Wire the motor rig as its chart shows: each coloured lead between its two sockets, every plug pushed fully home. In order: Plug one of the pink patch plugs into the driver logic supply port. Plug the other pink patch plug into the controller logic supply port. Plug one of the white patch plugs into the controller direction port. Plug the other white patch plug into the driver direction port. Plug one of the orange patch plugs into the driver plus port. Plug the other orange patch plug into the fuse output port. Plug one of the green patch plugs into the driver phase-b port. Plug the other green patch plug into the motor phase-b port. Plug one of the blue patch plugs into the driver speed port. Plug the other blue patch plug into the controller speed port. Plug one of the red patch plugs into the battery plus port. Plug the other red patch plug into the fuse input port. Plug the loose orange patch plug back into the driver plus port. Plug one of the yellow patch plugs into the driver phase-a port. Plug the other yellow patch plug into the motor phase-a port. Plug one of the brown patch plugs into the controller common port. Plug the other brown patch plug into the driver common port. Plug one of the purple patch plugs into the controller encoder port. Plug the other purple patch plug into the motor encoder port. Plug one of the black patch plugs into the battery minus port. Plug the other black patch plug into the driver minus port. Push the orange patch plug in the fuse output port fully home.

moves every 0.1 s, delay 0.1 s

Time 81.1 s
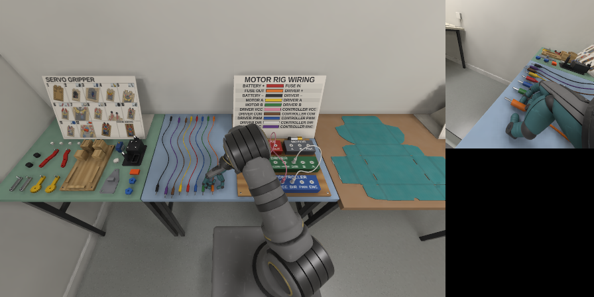C552 R493673334500586449400500500012t515522590i515556591m505536562e515574311 E500552

Rt500505498i501495498m500500498
Rt500506498i501494498m500500497
Rt500504499
Ri500498501m500500497
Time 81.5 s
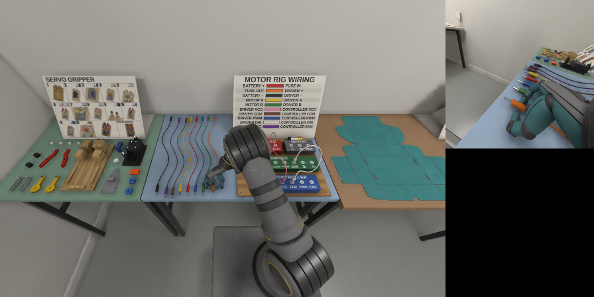C552 R493673334500586449400500500007t515525589i515553590m505536560e515574311 E500552

Rt499499501
Rt499498502i499503502m500500498
Ri500501502
Rt499501501i500499501m500500501
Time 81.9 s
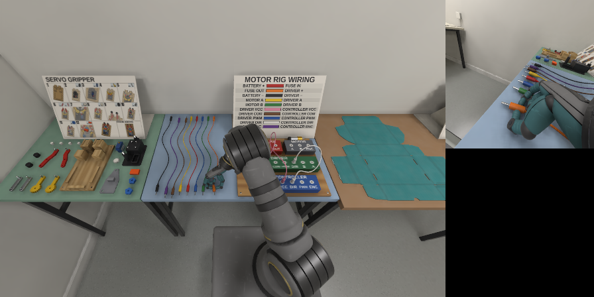C552 R493673334500586449400500500005t516526589i515551590m505536557e515574311 E500552

R501501500t499504499i500496499m500500501
Rt500507498i501493498m500501499
Rt500507498m500500498
R501498500t500507498i501494498m500500497
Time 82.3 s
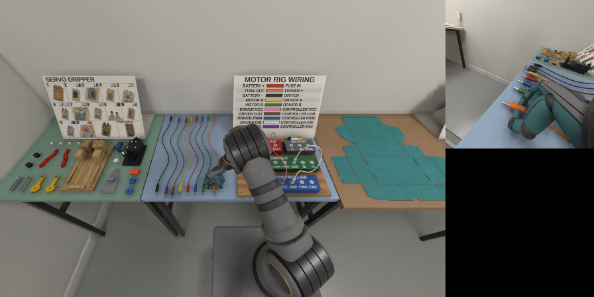C552 R493673334500586449400500500002t516528588i516549589m505537557e515574311 E500552

R501493500t500507498i501494498m500500498
R501485499i501493498m500501498
R501478500t500505498i501495498
R501480500t500503499i500498499m500501499
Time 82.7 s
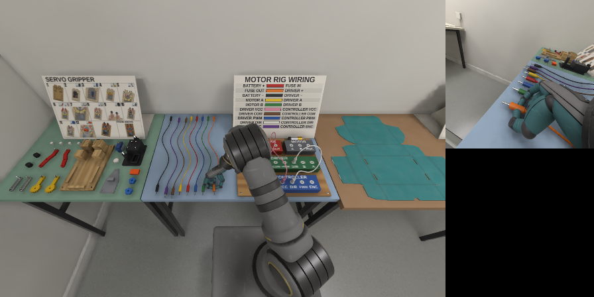C552 R493671333500586449400500500001t515529590i516548591m505537554e516571310 E500552

R500486500
hold
hold
Ri501496499
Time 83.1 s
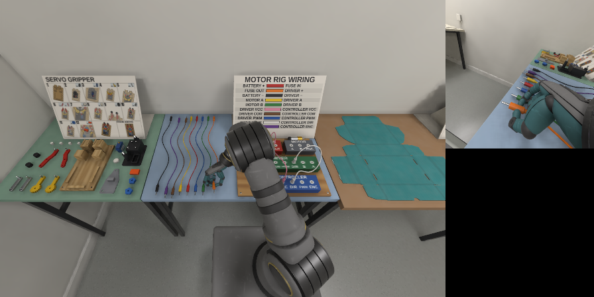C552 R493667333500586449400500500002t515529590i515549591m505538553e516569309 E500552

R501500500
R501499500t500504499
R504489500t501507497i501493497
R508475500t501508497i501492496
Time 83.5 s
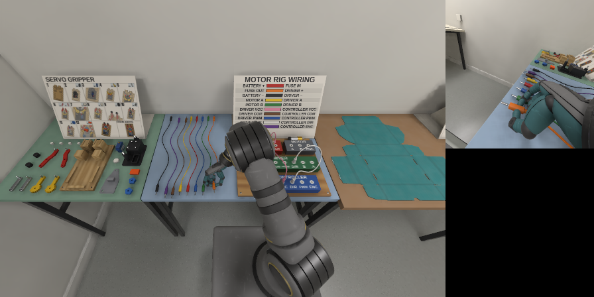C552 R493667333500586449400500500002t515528590i516549591m505538553e516569308 E500552

R513454500t501509496
R517438500
R521425500t501510495i502490495
R523419500t501512494i502489494
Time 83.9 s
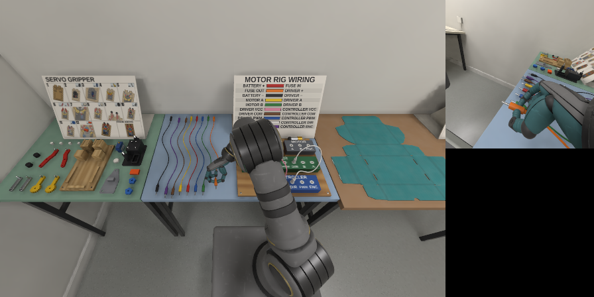C552 R496653333500586449400500500001t515529590i515548591m505538553e520559301 E500552

R523418500501502501500t502514492i503487492
R523420500503505502500t502516491i502486491
R521427500508514504500t502518489i502484489
R520435500515522507500
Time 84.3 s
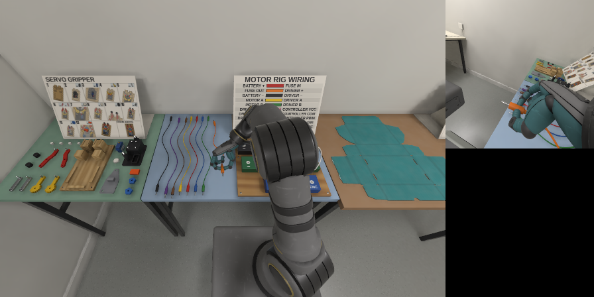C552 R503628334498587451400499503001t515529590i516548591m505538553e529549288 E500552

R517443501522528509500
R516448501526531510500
R515452504529531509500
R514454506531529507500
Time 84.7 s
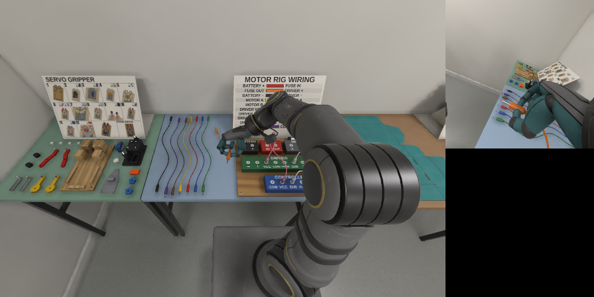C552 R507610335479595476406486530001t515529590i515548591m505538553e546542265 E500552

R515455511534527504500
R516457517536526501500t502517490m500500499
R520465527536525497500t502513493i503488493
R524476539536525492500t501508496i502492496e514512470
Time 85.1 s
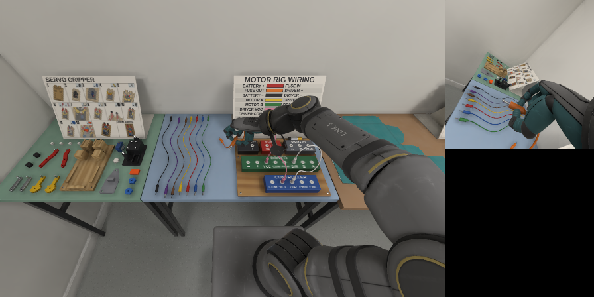C552 R512597340473595518418468548001t515530590i515548591m505538553e557546244 E500552

R525495548533525486500t501510495i502491495e509505492
R522512553530525480500t501512494i502489494e509498513
R518527549523527474500t502514492i502487492
R514535543517529471500t502516491i502485490
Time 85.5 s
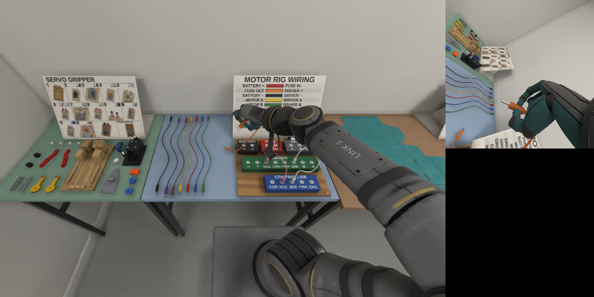C552 R519594355496584554427460556001t515529590i517548591m505538552e559547244 E500552

R512537532512532470500t503518489i502484489
R511538522507533471500
R514538510503535472500i504484489
R517540501499537474500
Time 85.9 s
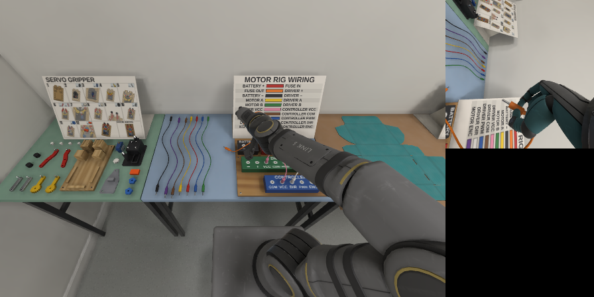C552 R524603365534573560436471571001t516530590i515547591m505538552e552543252 E500552

R521541494497539477500
R524542490496541480500
R527546488496540483500
R529551488496538486500
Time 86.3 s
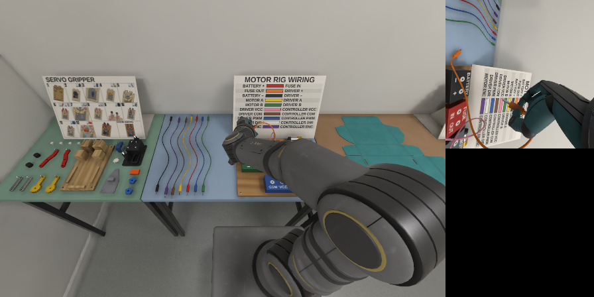C552 R532616363574558533469485594001t516530590i515547591m505538552e536543271 E500552

R527558492497529490500
R523562498
R516557501t501516490i503485490
R509546502500503499500t502518489i504484489
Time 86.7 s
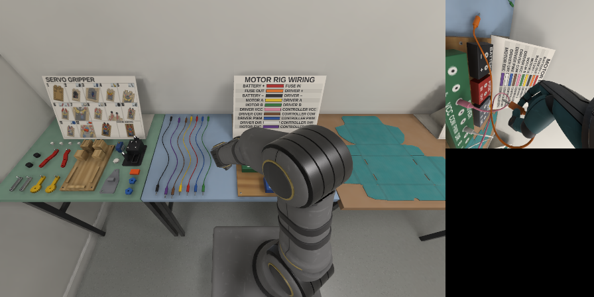C552 R541633360586550508497490599001t516530590i515547591m505538552e525550288 E500552

R504530500
hold
R501506500t502517489
Rt501513493i503488493
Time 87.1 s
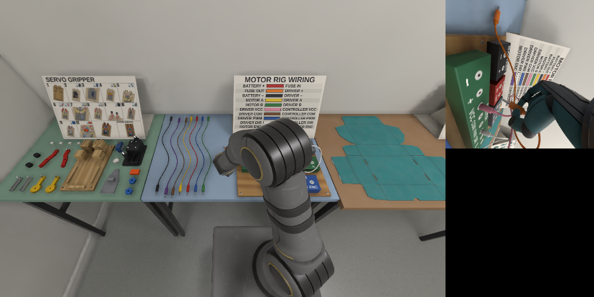C552 R542643360587550506499490599001t516530590i515548591m505538552e522553293 E500552

Rt500508496i502492496
hold
hold
hold
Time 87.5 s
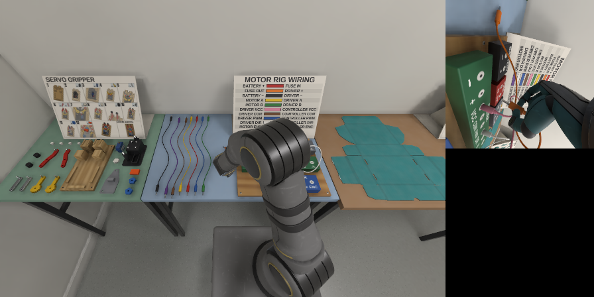C552 R542643360586550506498490599001t516529591i516548592m505538552e522554294 E500552

hold
hold
R500508501501500497500
R499516501501500494500e483516513
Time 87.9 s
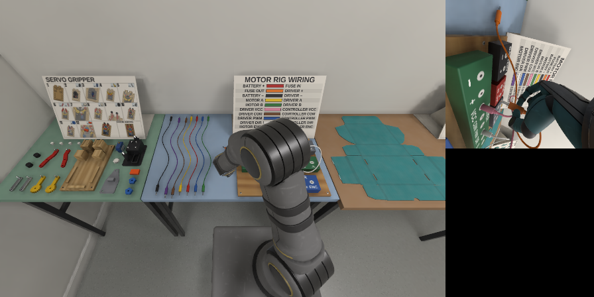C552 R542643360586550506498490599001t515529591i517548592m505538552e522554294 E500552

R499524501501500491500
R498526500501500490500
R499521500501500492500
R500515500
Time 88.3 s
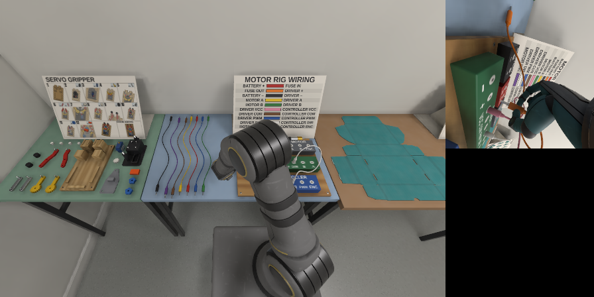C552 R542650360591542507498489599001t515529591i517548592m505538552e515561300 E500552

R501510500
R501507500
R501506500
R501506500
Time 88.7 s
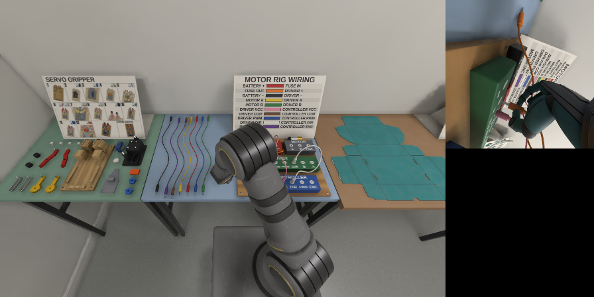C552 R542653360592539507497488599001t515529591i517548592m505538552e513564301 E500552

hold
hold
Rt502509495i500492495
Rt502511494i500490494
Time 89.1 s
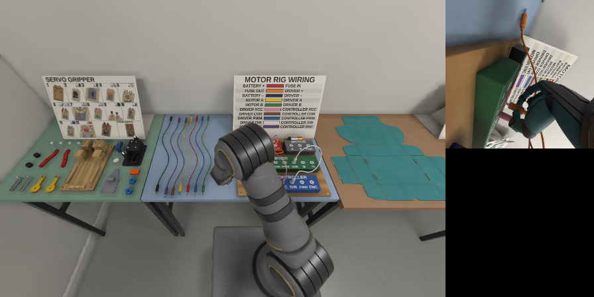C552 R542654360592539507497488599001t515529591i517548592m505538552e513564302 E500552

Rt503513493i501489493
Rt503515492i502487492
Rt503516491i503486491
Rt504518489i504485489
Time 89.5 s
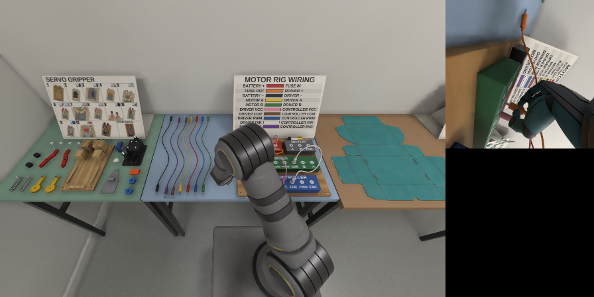C552 R542654360592539507497489599001t515529590i515547591m505538552e513564302 E500552

Rt504519488i504484488
hold
Ri504484489
hold
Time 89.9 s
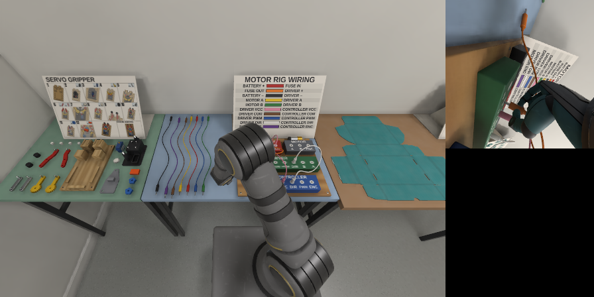C552 R542654360592539507497489599001t515529590i515547591m505538552e513564302 E500552

hold
hold
hold
hold
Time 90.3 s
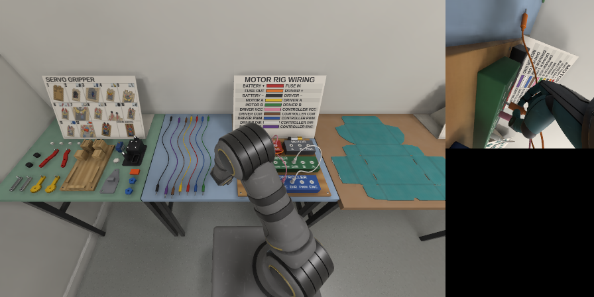C552 R542654360592539507497489599001t515529590i515547591m505538552e513564302 E500552

hold
hold
hold
hold
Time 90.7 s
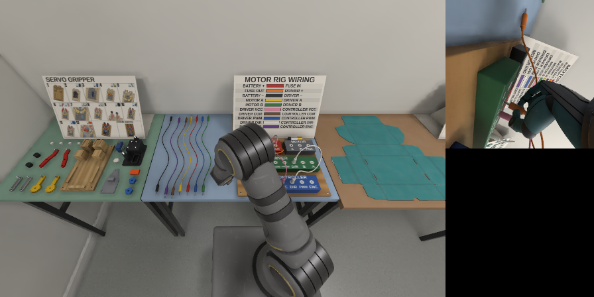C552 R542654360592539507497489599001t515529590i515547591m505538552e513564302 E500552

hold
hold
hold
hold
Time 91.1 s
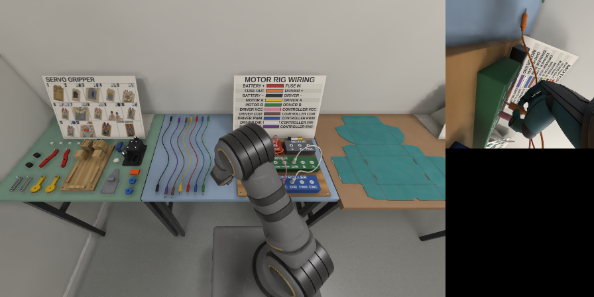C552 R542654360592539507497489599001t515529590i515547591m505538552e513564302 E500552

hold
R501503502498498507500
R501505502495497515500
R501509502493496521500
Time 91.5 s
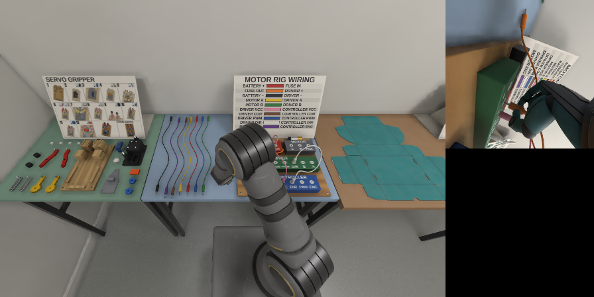C552 R542655361589544508496490599001t515529590i515547591m505538552e515563301 E500552

R501511501492496522500
R501513501494497517500
R501515500
R500513500498499505500
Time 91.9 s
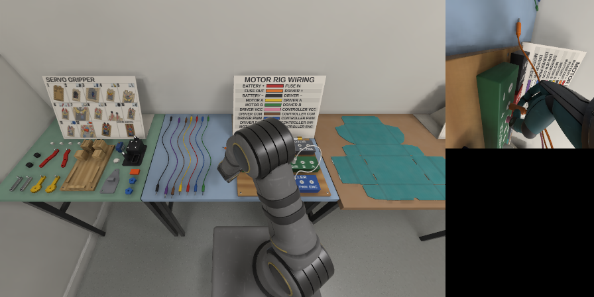C552 R542658361579561507494496600001t515529590i515548591m505538552e520558300 E500552

R500510500t503518489
hold
hold
hold
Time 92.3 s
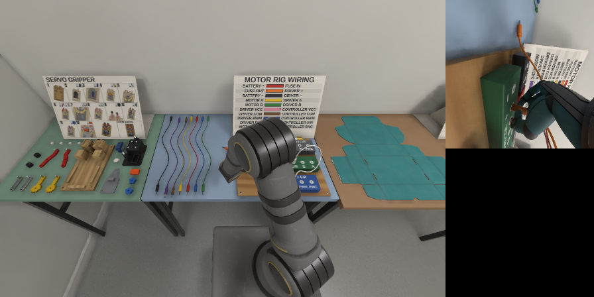C552 R540662360578562506495496600001t512530589i515548592m505538552e518561299 E500552

hold
hold
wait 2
R501505501499498500500t503509496i502490495
R501503501499495500500t501500500i500499500
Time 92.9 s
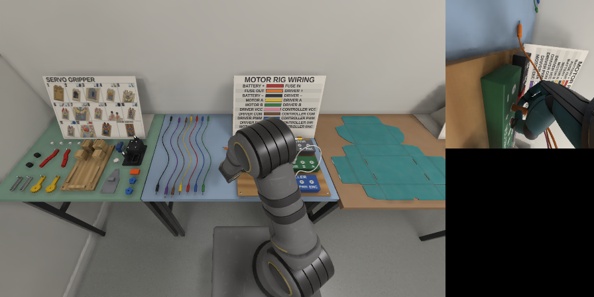C552 R540662360578562506495496600001t512530589i515548592m505538552e518561299 E500552

R501502501499494500500t500499500i500501500
R501500500499494500500t501498500i500502500
R502499500499497500500i500503500
R501498500500501500500t500497501i499503500
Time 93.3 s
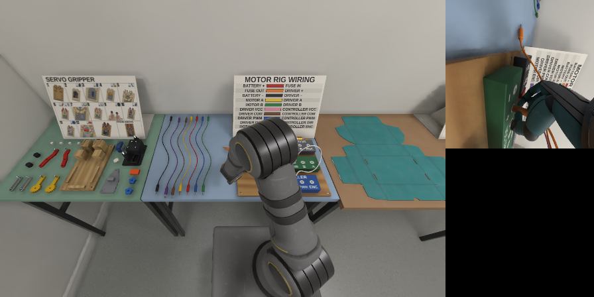C552 R541659361577562511488497599004t511528589i515550592m505538552e521557299 E500552

R501498501500505500500t500493502i499507500m500499504
R500498501500506500500t501492502m500498506
R496495500t502496500m500499507
R492489499t502500500m500500506
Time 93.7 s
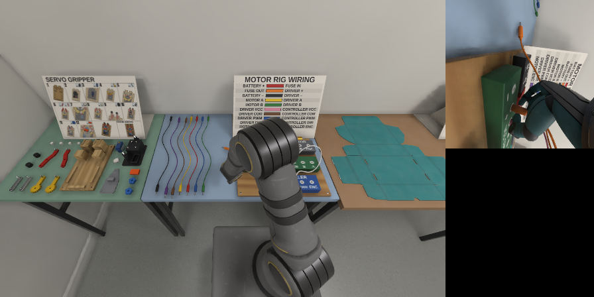C552 R541659361578562508492497600013t512521591i514556592m505536556e520558299 E500552

R486475499500501500500t502502500m500500504
R481462499500502501500m500500503
R480449503500510508500
R480443507501518516500
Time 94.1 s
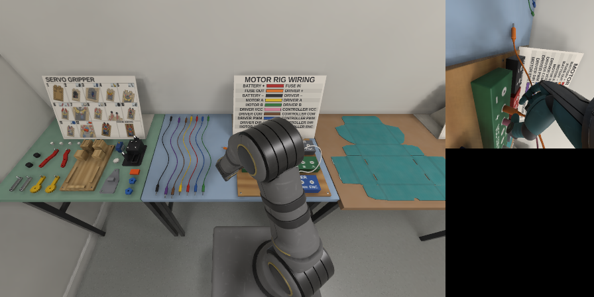C552 R538653360578562507494497600012t514522591i514557592m505536561e522555295 E500552

R479446516501525524500
R476456524501527529500
R473471532501526533500
R470485536503524535500
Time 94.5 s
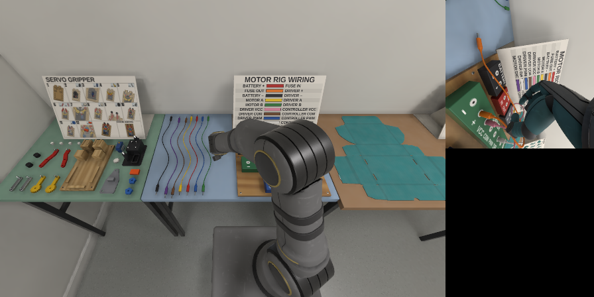C552 R531637364564577492517496599012t514522591i514557592m505536562e527549288 E500552

R471502536506521537500
R473515535509518537500
R477528530514516537500
R481537527518514536500
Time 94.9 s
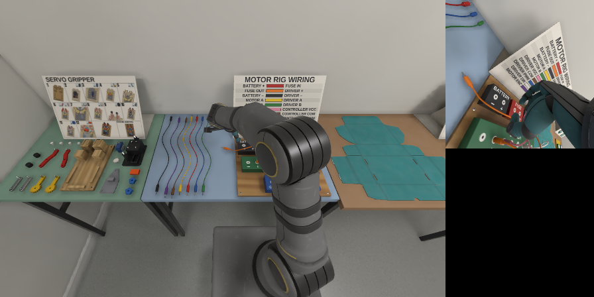C552 R519637375522596486542504591012t514522591i514557592m505536562e528552295 E500552

R485547521522514534500
R487554516524513532500
R489559510521511526500
R491559505515508520500
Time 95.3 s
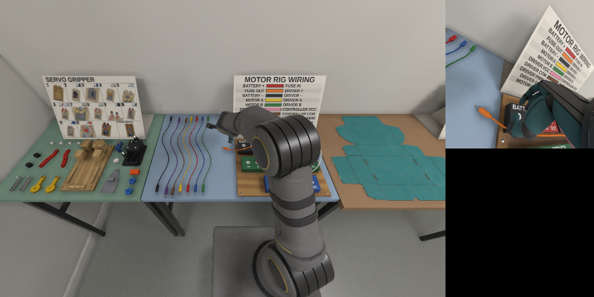C552 R513651384487599508554500584012t514522591i514557592m505536562e523556298 E500552

R494549501
R496535499
R498518500
R499508500
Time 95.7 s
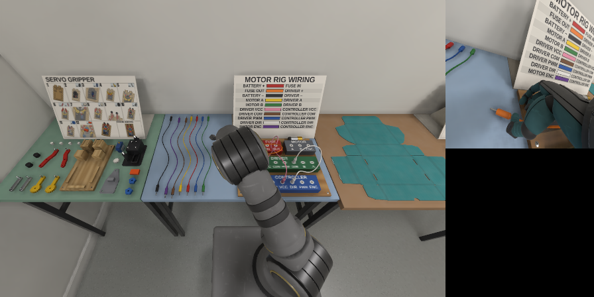C552 R511665385474595518559500581012t514522591i514557592m505536562e508565299 E500552

R500503500501500500500
R501501500
hold
hold
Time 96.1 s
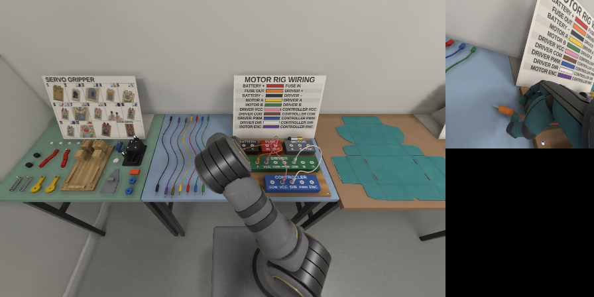C552 R510667385474595519559500581012t514522591i514557592m505536562e502569297 E500552

hold
R495506502499497499500
R489511504498493498500
R489513504498493498500
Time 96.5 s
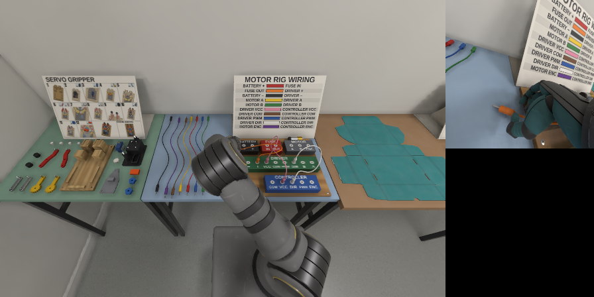C552 R510668385474595519558500581012t514522591i514557592m505536562e501570297 E500552

R493511503e497509505
Re497506502
hold
hold
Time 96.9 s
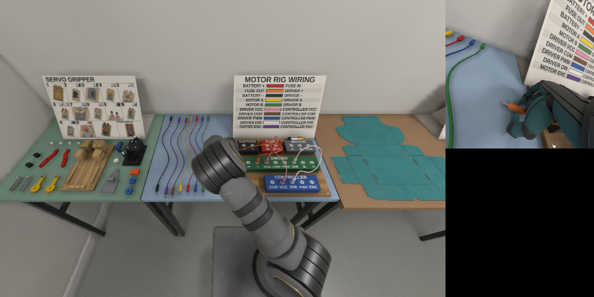C552 R507671385475596516553500585012t514522591i514557592m505536562e500573299 E500552

hold
hold
hold
Rt500502500i500497500
Rt501504500i501494500
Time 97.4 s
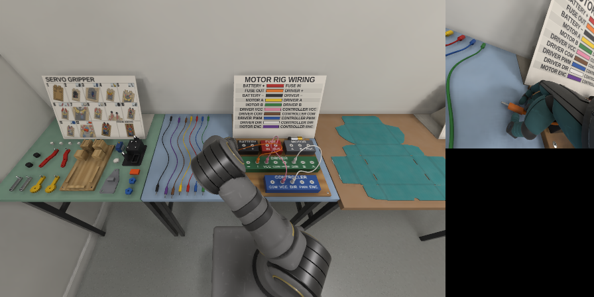C552 R507671386475596516553500585012t514522591i514557592m505536562e500573299 E500552

hold
Rt500503500i501494500
Rt500502500i501494500
Rt500502500i501494500
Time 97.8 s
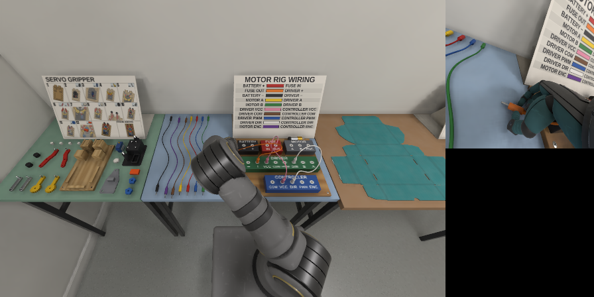C552 R507671386475596516553500585004t515526591i515550592m505536562e500573299 E500552

Rt500502500i501494500
Rt500500499i500498498
Rt500504497i500495496m500500498
Rt501508495i501493494m500500497
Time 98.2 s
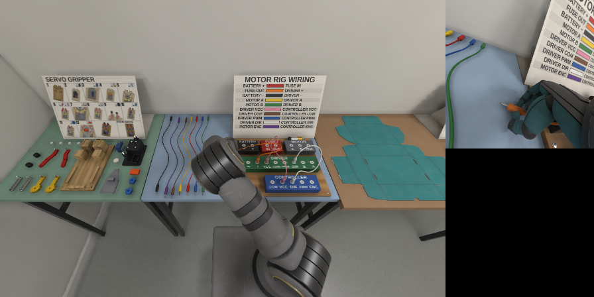C552 R507671386475596516553500585003t515526591i516547592m505536562e500573299 E500552

hold
R501496500t501510496i502491496m500500497
R501491500m500500497
R501483500e523479503
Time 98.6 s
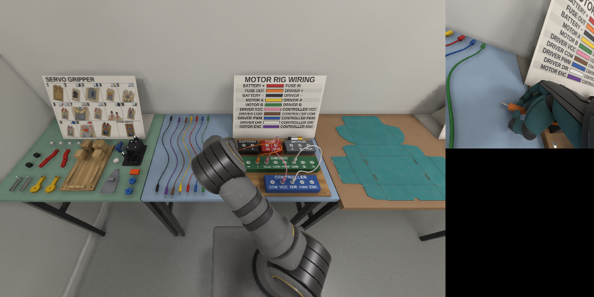C552 R507671386475596516553500585002t514527590i519546592m505536558e501572299 E500552

R501478500m500500497e529475503
R501481500
R501488500
Rt503510495i497492495m500500498
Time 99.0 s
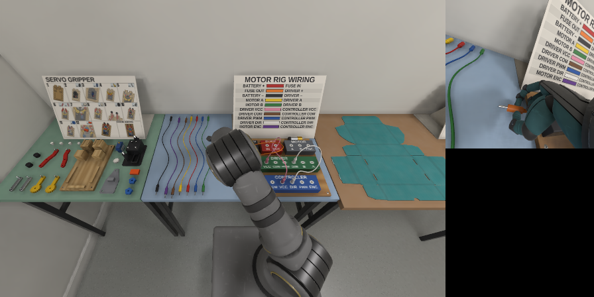C552 R507665386475596516553500585001t513527591i520545592m505536555e508565300 E500552

hold
R501499500
hold
Rt503510495m500501499
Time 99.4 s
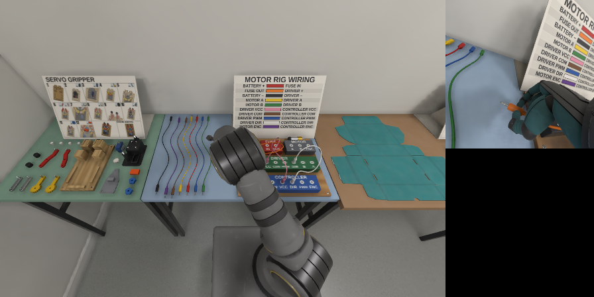C552 R507665386475596516553500585001t515527590i516546592m506537554e509565300 E500552

R501497500t503512494i502491494
R501486500t503518490i503486490
R501472500500499499500t503519489i504484489
R502454500502492496500t502520488i504483488
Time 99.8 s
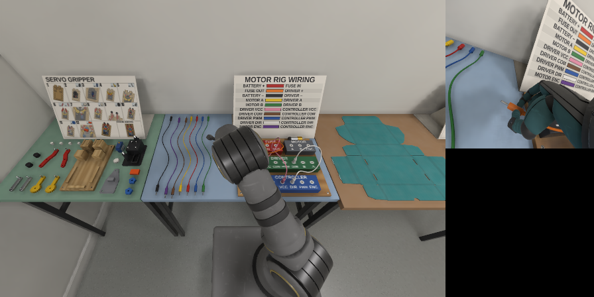C552 R507662386475596516553500585002t516527590i516546592m505537553e513562299 E500552

R503441500505483492500
R508437500507473487500
R514440500508467484500
R521448500508464481500
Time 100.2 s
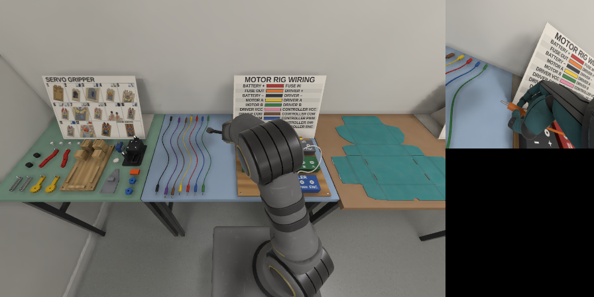C552 R508646386481597517537491593001t516528591i516546592m505537553e521555294 E500552

R527456501508464480500e539481480
R530466500507467480500e539486485
R531474500506471480500e539490489
R531480500506474480500e538493491
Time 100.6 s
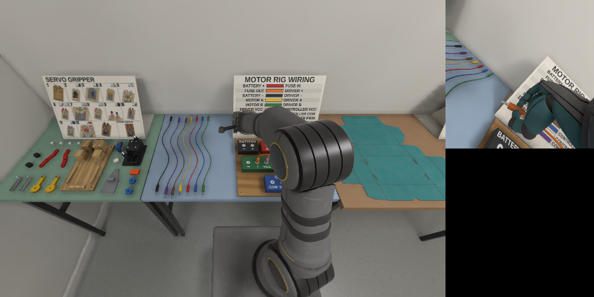C552 R517632386496598520493480598001t516528591i516546592m505537553e535547287 E500552

R532484500506475480500e537496492
R533487500506476479500e538498493
R536488500508475477500e534499491
R540490499510474474500
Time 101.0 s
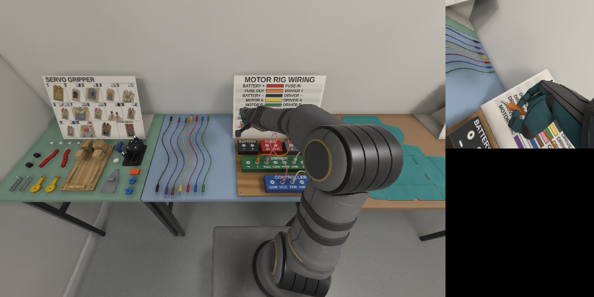C552 R526628386510596526467478592001t516528591i516546592m505537553e543546285 E500552

R544492499513473472500
R546495499515472471500
R548499499517473471500
R550502499519473472500
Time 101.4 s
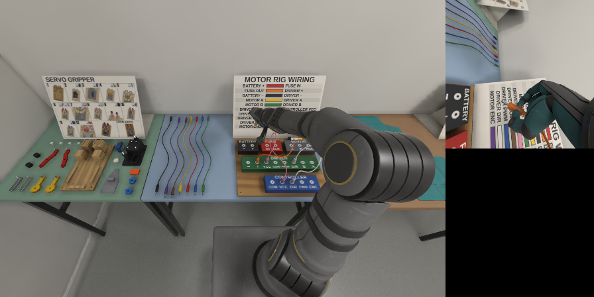C552 R542625386528583548433482572001t516528591i516546592m505537553e550545282 E500552

R553509499520474473500
R556517498521474474500
R550529499519477478500
R540542499514483484500
